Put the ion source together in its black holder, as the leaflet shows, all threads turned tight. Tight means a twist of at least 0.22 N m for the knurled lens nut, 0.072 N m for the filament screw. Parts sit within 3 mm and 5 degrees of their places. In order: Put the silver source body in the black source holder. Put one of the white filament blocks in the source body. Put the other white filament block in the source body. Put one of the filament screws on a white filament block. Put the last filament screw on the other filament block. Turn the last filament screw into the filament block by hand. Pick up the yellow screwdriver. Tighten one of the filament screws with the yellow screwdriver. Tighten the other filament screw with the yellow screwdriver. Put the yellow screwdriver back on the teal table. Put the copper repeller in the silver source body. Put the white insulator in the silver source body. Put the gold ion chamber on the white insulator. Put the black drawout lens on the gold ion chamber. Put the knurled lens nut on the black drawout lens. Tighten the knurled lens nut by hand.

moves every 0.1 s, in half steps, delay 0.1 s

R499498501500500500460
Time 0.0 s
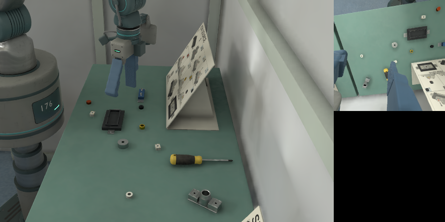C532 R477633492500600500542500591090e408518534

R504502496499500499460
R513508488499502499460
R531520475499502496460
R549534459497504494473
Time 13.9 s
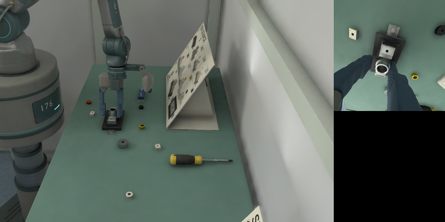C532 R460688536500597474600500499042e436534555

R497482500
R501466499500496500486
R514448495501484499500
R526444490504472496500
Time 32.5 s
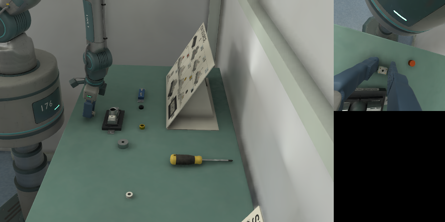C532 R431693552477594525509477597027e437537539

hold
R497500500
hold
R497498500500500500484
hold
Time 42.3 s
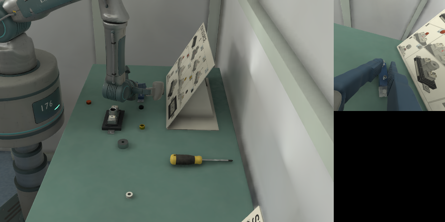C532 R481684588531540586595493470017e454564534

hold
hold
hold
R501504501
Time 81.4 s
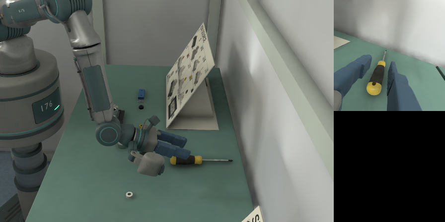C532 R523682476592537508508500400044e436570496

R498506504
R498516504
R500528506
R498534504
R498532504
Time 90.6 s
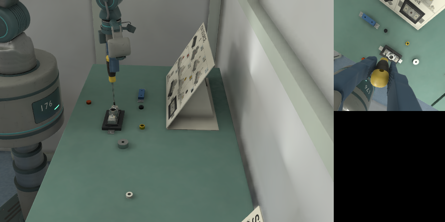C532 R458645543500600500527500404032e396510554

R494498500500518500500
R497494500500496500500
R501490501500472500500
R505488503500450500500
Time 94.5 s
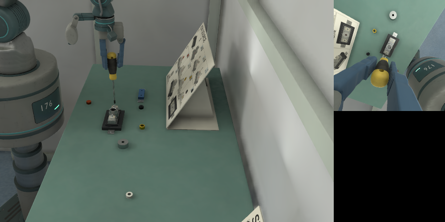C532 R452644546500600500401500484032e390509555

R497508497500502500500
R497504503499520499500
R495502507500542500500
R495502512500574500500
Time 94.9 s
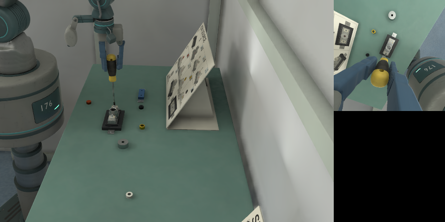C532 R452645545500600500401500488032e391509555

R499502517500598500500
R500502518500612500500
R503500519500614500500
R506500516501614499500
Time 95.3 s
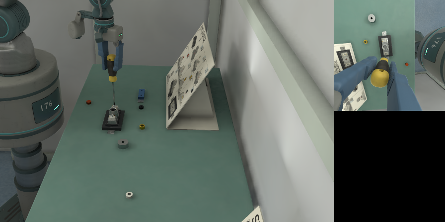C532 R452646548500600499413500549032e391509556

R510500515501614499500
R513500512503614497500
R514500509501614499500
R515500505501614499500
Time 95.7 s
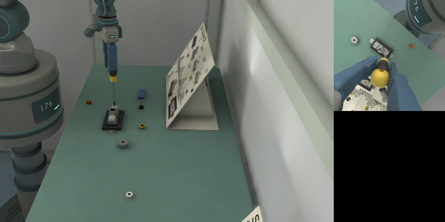C532 R454646551500600499474501597031e393509557

R515500502501614499500
R514500498503614497500
R514500495502614496500
R513500491500614497500
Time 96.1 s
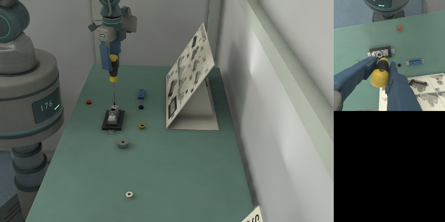C532 R458646551499600499552501586031e395510557

R513500488500614497500
R509500486500614497500
R507500483500614497500
R502500482500614497500
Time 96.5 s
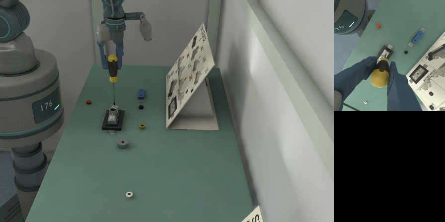C532 R460646549499600500597501522031e398511556

R500500482499616499500
R495500483499616499500
R492500483499614499500
R488500484499614499500
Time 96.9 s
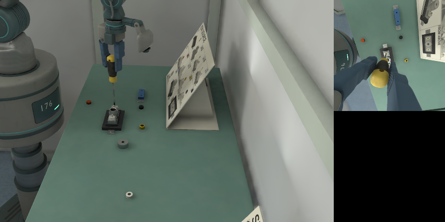C532 R461646546499600500583501445031e398511554

R487500485499610499500
R488500489499590501500
R489500494499562501500
R493496498
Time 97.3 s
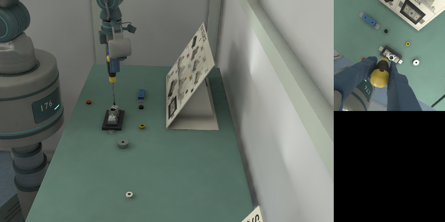C532 R459646543500600501524501403031e397511554

R497492500497498500500
R501488501497472500500
R503488503500450500500
R507492507500420500500
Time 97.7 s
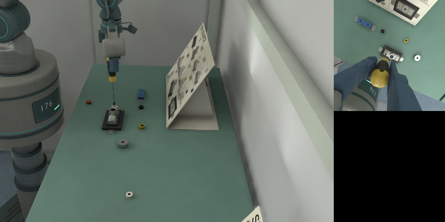C532 R459645543500600500520500402031e396510554

R511496512500394500500
R510498518500380500500
R505498520501378499500
R499498520501378499500
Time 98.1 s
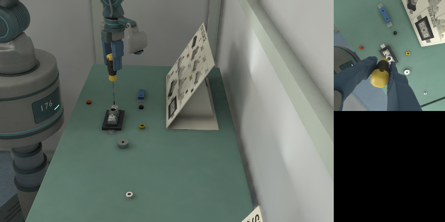C532 R461644545499600499577500436031e397511555

R495496518501378499500
R492496518500378500500
R489498518500378500500
R486498515500378500500
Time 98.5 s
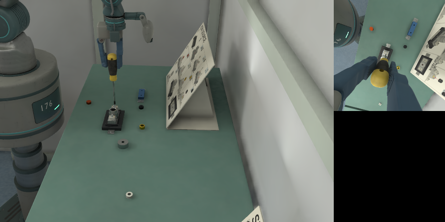C532 R460644549500600499599500517031e396510556

R482498510501378501500
R480496507501378501500
R479496503501378501500
R479496500500378500500
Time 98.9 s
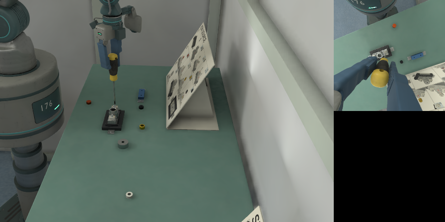C532 R458644551500600500551500586031e394510557

R478498496500376500500
R479498492499376501500
R482498486499378501500
R485498484499378501500
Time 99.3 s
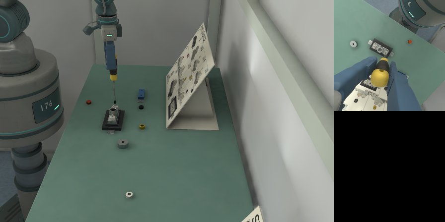C532 R454644551500600500468500595031e391509557

R488498481500378500500
R491498481500376500500
R497498481499380499500
R499496484497404500500
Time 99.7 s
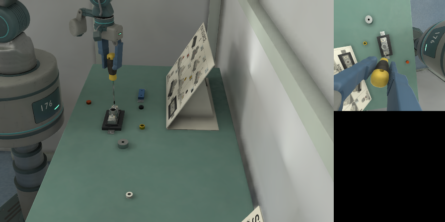C532 R452644547500600501404499527031e390509555

R501496489497432500500
R500498494500462500500
R499498499500484500500
hold
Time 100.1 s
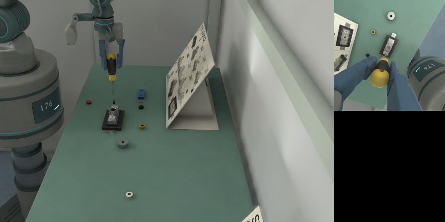C532 R452644545500600500401500485031e390509555

hold
hold
R499500499501498499500
R500504497
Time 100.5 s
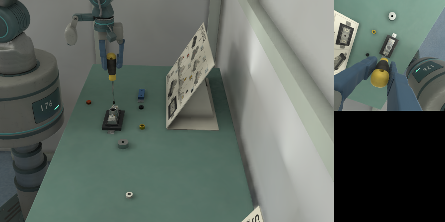C532 R452644545500600500401499484031e390509555

R499506499
R497508500500504500500
R497504503500520500500
R495500507500542500500
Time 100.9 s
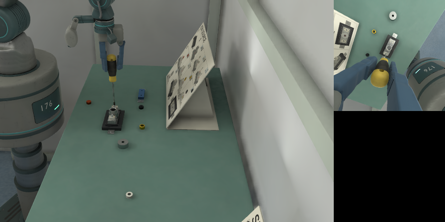C532 R452646545500600500401500484031e392509555

R495500512500574500500
R495500515500600500500
R499500517500612500500
R502500517501614499500
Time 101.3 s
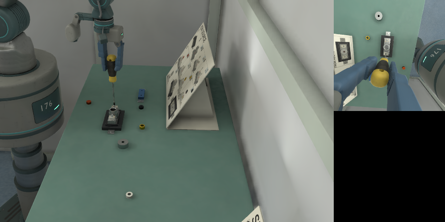C532 R452646547500600500405500530031e391509555

R506500516501616499500
R509500516501616499500
R512500513501614499500
R514500509501614499500
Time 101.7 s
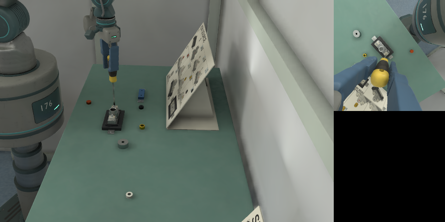C532 R453646550500600499455500590031e392509556

R514500506501616499500
R515500502501616499500
R514500498500614497500
R514500495500614497500
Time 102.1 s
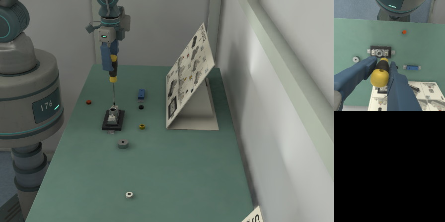C532 R456646551499600499534501594031e395510557

R512500492500614497500
R511500488500616497500
R508500485500616497500
R505500485500616497500
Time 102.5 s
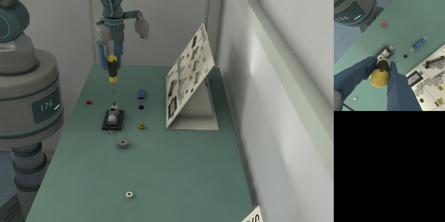C532 R459646550499600500591501542031e397511556

R502500485499614499500
R500500482499614499500
R495500483500614500500
R492500483500616500500
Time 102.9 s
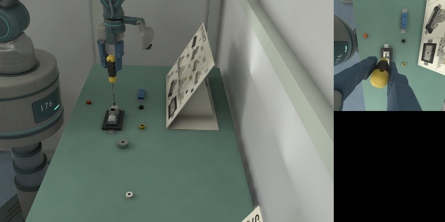C532 R460646547500600500593500463031e398511555

R490500485497616500500
R487500488499610501500
R486500491499590501500
R489500494500564500500
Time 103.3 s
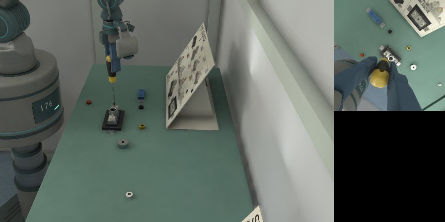C532 R459646544500600500539500408031e397511554

R493496498499528501500
R497492500499498501500
R501490501499472501500
R503490503500452500500
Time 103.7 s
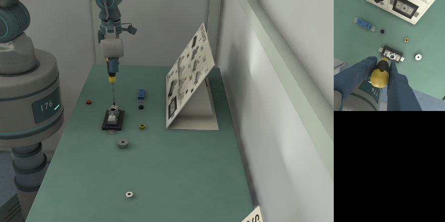C532 R458646543500600500514500401031e396510554

R507492507500420500500
R508494512500394500500
R506498516500380500500
R505498517501378499500
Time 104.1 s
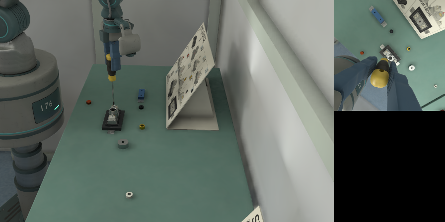C532 R460644544499600500562500421031e396510554

R500498518501378499500
R498496518501378499500
R492496518501378499500
R489496515501378499500
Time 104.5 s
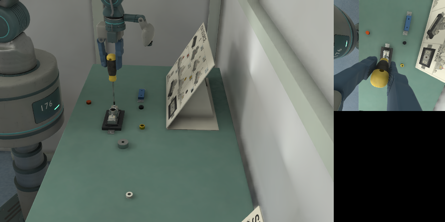C532 R460645548500600499600500496031e396510556

R485498513500378500500
R482498510500378500500
R481498506500378500500
R480496502501378501500
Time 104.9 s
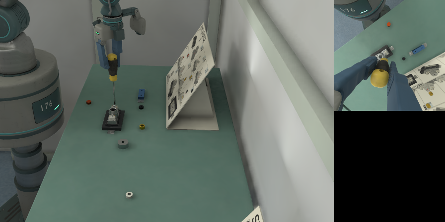C532 R458645551500600500568500573031e394510557

R477498499500378503500
R479498495499378501500
R482498492500376500500
R484496488500376500500
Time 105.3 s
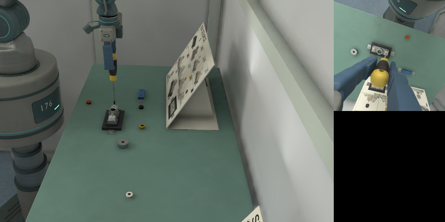C532 R454645551500600500489500599031e392509557

R487498485500378500500
R490498482497378500500
R495498483497378500500
R498496483497380500500
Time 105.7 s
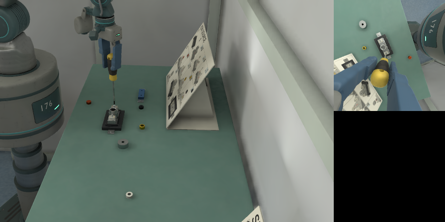C532 R452645548500600501417500556031e390509556

R498496486500404500500
R499498490500432500500
R499498496500462500500
R499498499499484499500
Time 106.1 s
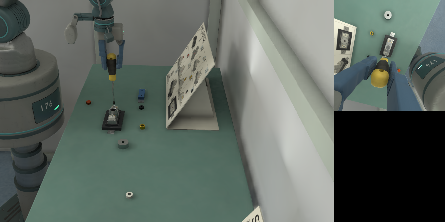C532 R452644545500600500400500491031e390509555

hold
hold
R499496501500498500500
hold
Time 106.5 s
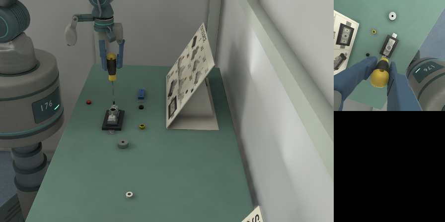C532 R452645545500600500401500484031e390509555

hold
R497500497
R499502496
R499506496
